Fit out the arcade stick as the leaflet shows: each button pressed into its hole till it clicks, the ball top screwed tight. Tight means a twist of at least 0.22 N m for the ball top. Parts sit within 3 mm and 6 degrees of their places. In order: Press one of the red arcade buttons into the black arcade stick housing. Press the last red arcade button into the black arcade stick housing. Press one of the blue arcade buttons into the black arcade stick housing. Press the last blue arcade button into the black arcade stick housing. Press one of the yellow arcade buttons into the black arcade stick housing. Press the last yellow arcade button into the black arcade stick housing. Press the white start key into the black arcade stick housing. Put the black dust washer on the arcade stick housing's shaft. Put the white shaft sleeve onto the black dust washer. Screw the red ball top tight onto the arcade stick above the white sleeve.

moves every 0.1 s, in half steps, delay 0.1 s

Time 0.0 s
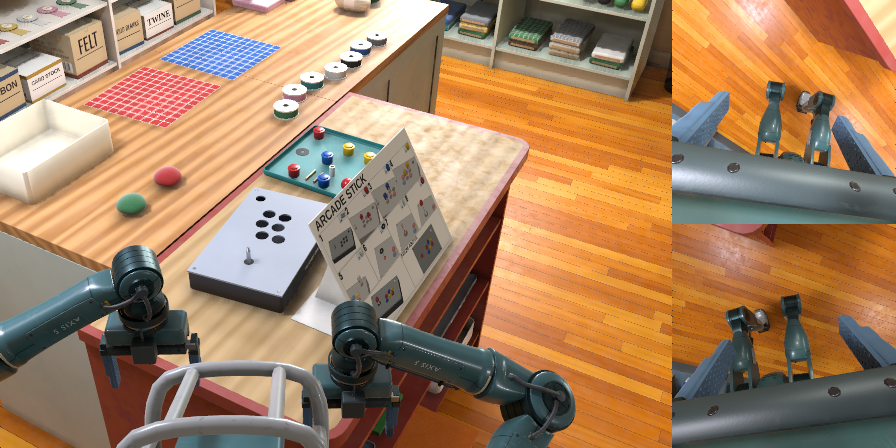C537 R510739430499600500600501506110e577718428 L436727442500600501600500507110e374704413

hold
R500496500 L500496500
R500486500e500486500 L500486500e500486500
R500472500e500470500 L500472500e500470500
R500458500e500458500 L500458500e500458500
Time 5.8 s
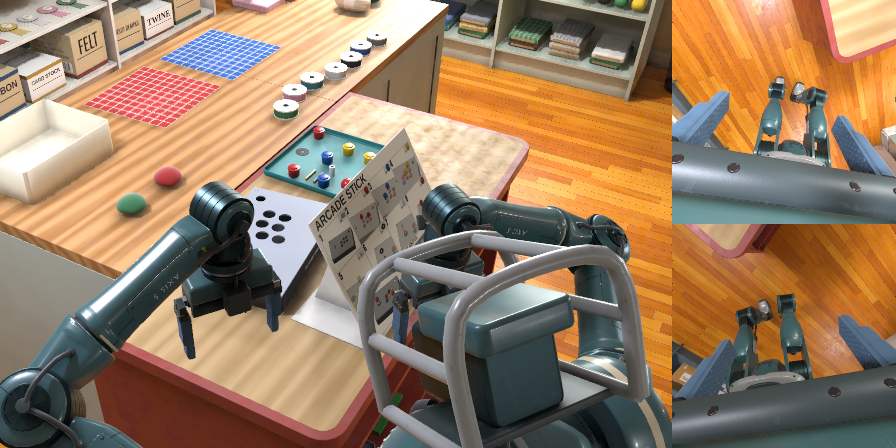C537 R542705452499600499588501547110e603685477 L469694432500600501588500548110e423670380

B500461533
B500461534
B500461534
B500460534
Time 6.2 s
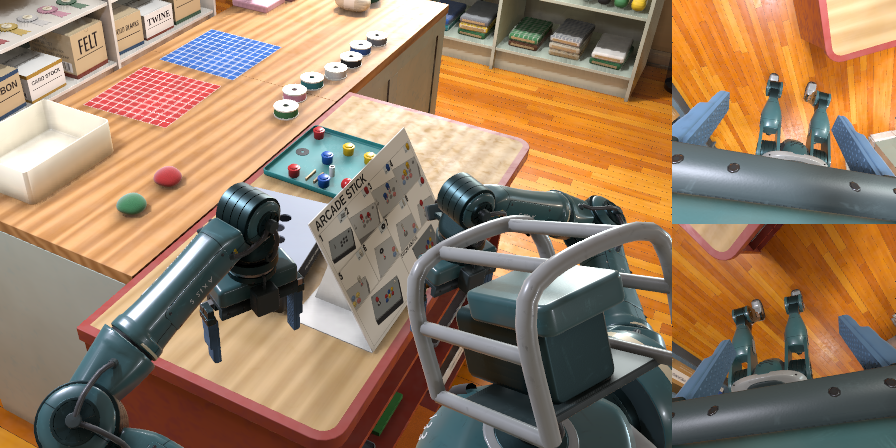C537 R547705459499600499583501555110e606685489 L477694432500600501583500556110e437670376

B500459535
B500459536
B500459536
B500458536
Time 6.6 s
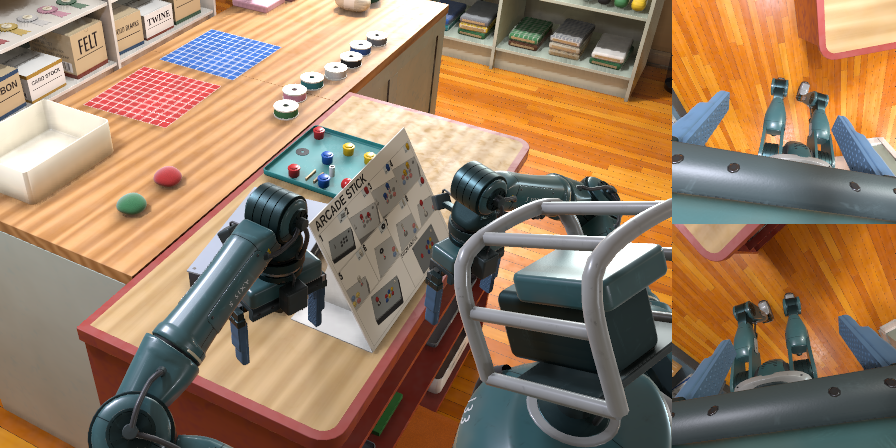C537 R553705467499600499577501564110e608685503 L485694433500600501577500564110e451670373

B500458536
B500458536
B500458536
B500457537
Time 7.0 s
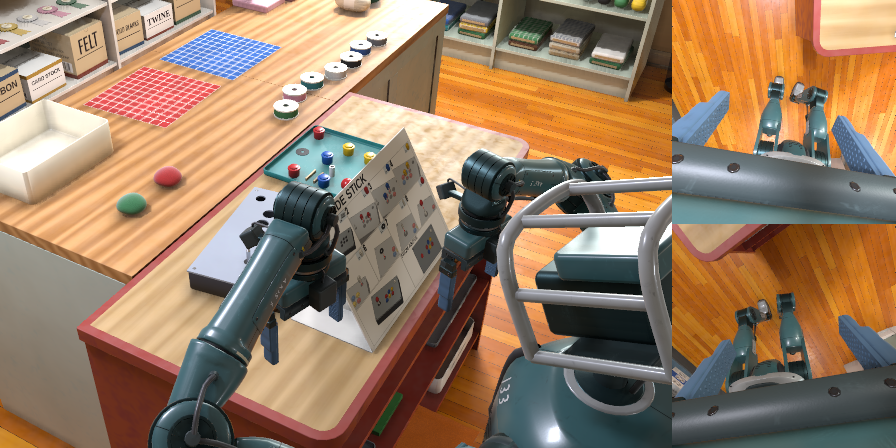C537 R557705476500600499570501571110e608685517 L494694435500600501569500572110e466670371

B501457537
B501457537
B500458537
B500458537
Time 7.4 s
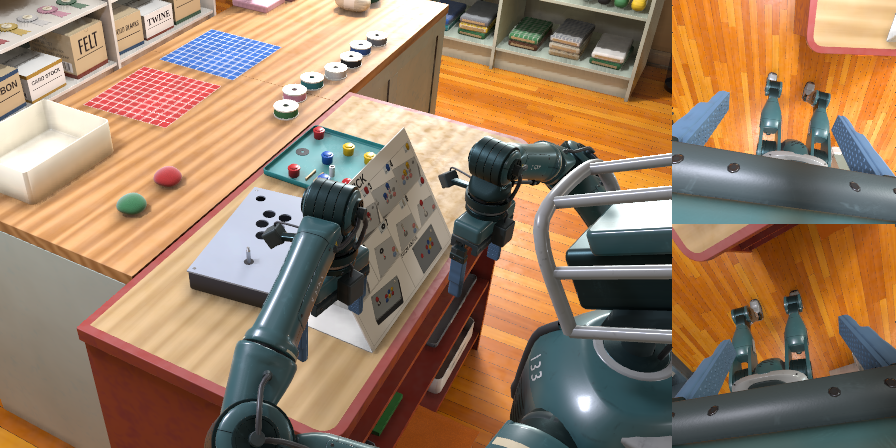C537 R561705485500600499562501579110e607685532 L502694438500600501561500579110e481670371

B500458536
B500457536
B500458536
B500458536
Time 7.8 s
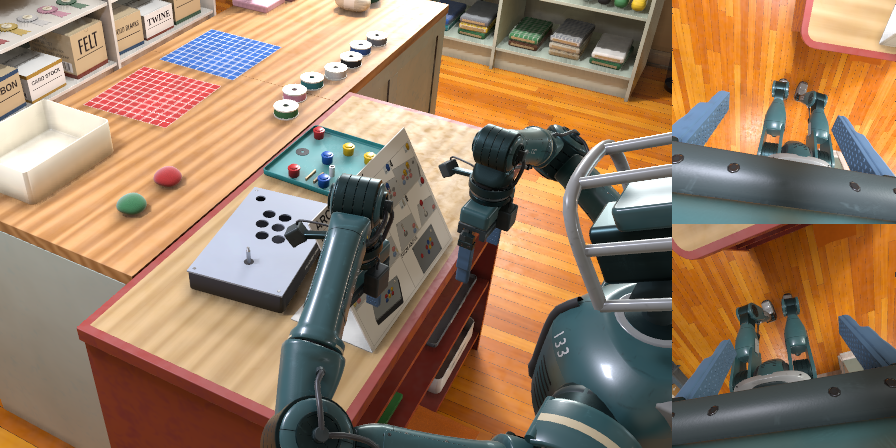C537 R563705494500600499553501585110e604685546 L510694441500600501552500585110e497670373

B500458536
B500458536
B500459536
B500460535
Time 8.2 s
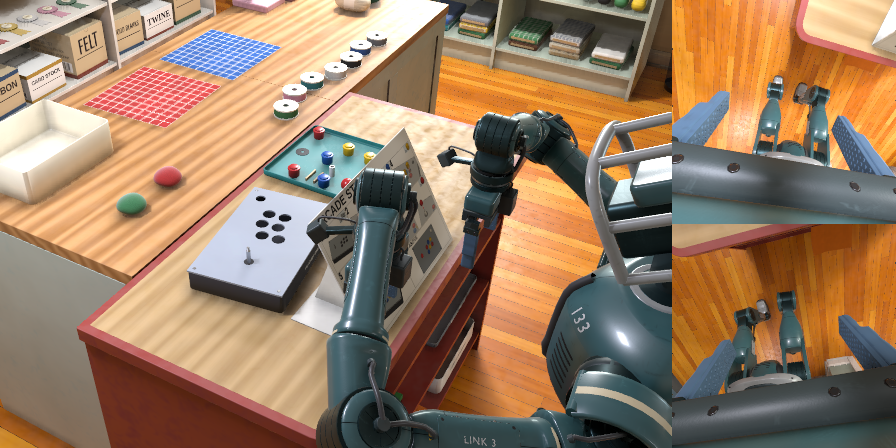C537 R565705504500600499544501590110e600685560 L518694445499600501543500590110e511670376

B500460535
B500460534
B500461534
B500461533
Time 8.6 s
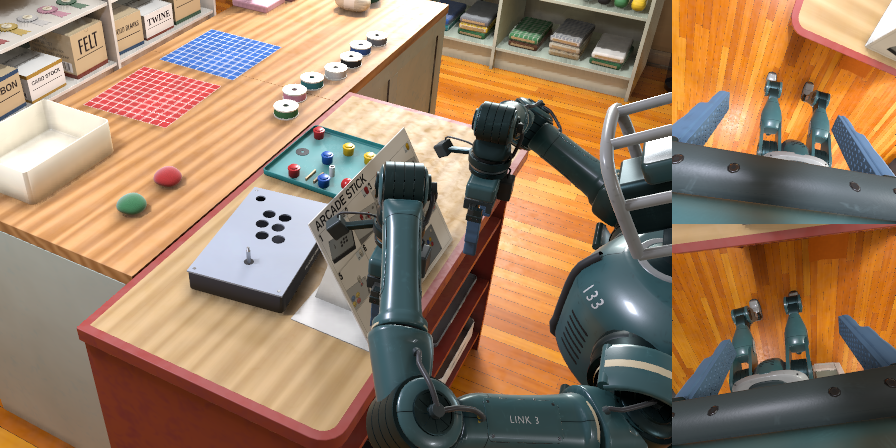C537 R565705513500600499534501594110e594685572 L524694450499600501533500594110e525670381

B500462533
B500463532
B500464531
B500464531
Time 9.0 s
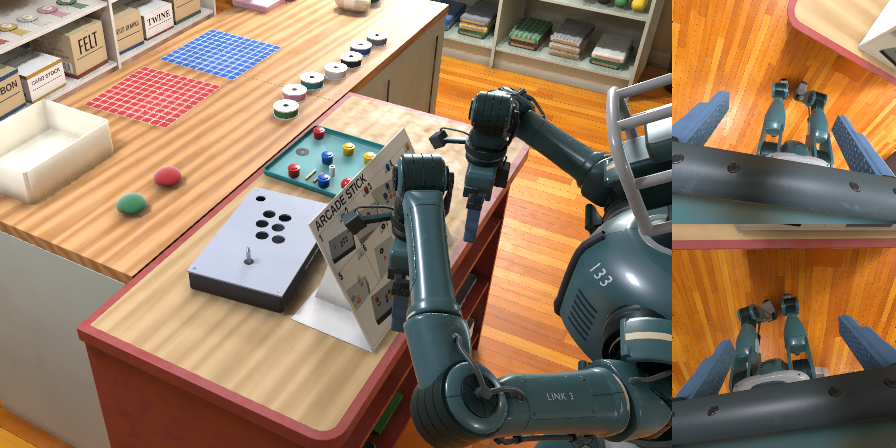C537 R565705522500600499525501597110e588685584 L530694455499600501524500597110e538670386

B500465530
B500466530
B500467529
B500467528
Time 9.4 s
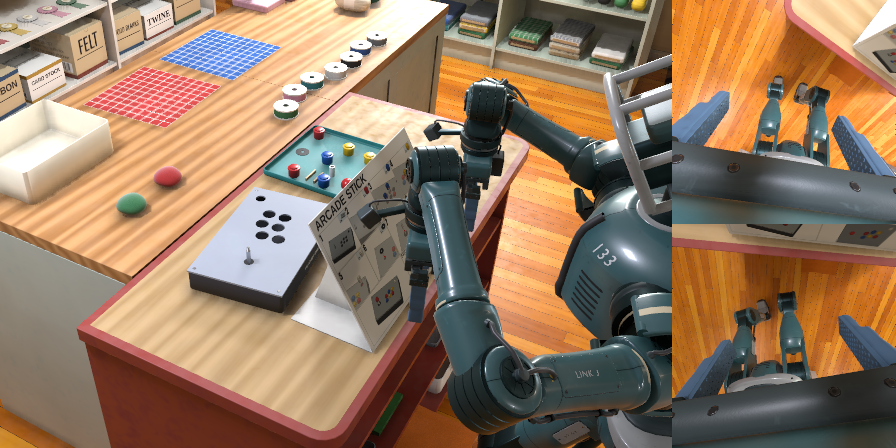C537 R563705530500600499516501599110e581685594 L535694460499600500515500599110e549670392

B500468527
B500469526
B500470526
B500472525
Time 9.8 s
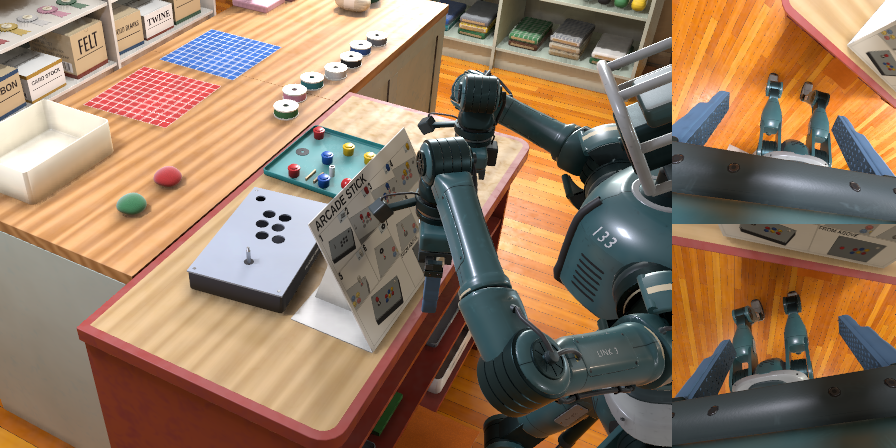C537 R562705537500600499508501600110e574685602 L539694465499600500507500600110e558670399

B499473524
B499474522
B500474521
B500476521
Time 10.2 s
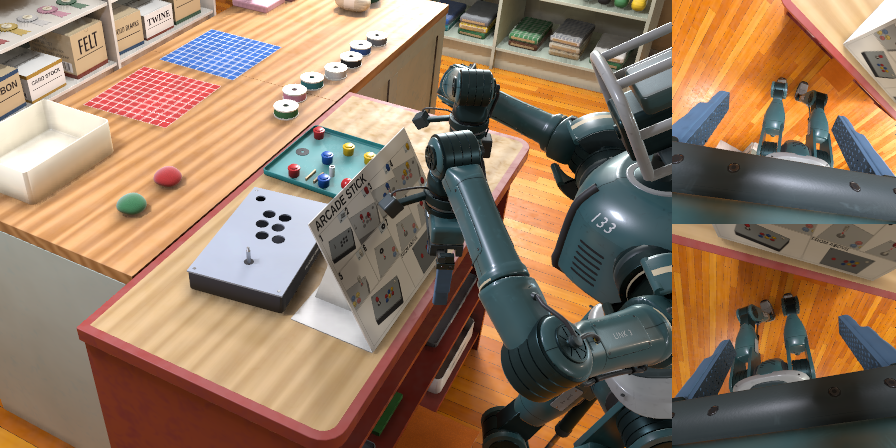C537 R560705543500600499501501600110e567685609 L542694470499600500500500600110e567670405

B500477520
B500478519
B500479518
B499481517
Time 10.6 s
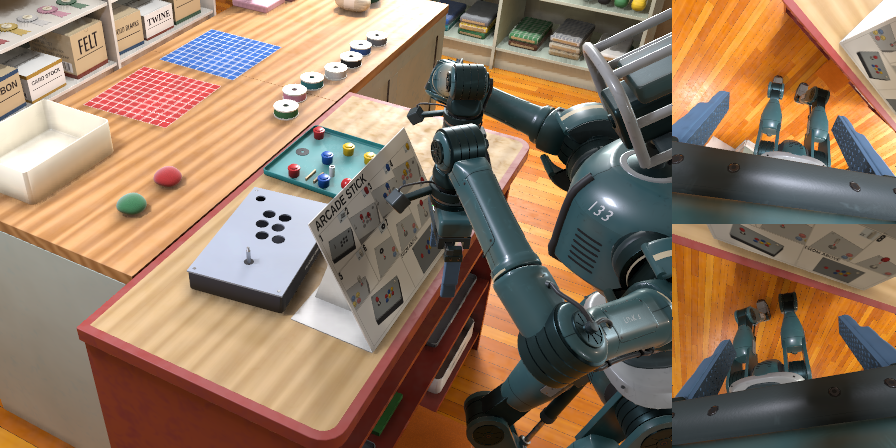C537 R558705548500600499496501600110e561685614 L545694474499600500495500600110e573670411

B499482515
B500483514
B500484514
B500486513
